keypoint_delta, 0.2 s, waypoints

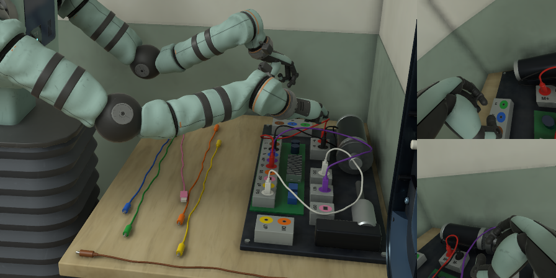R 224 487 1235, 12 64 76, 99 1 -17, 11, tips 15 22 91, 15 56 92, 5 36 62. L 200 493 1450, 13 98 -14, -81 2 -59, 12, tips 14 -23 90, 15 -56 92, 6 -37 63. Base. Camera 1484, 0 40 92, 100 -1 0

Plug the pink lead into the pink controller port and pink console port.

R492496495506499501497498502t500500500m500500500 L492495495506500505498499499t500500500i500501500m500500500 B470466553
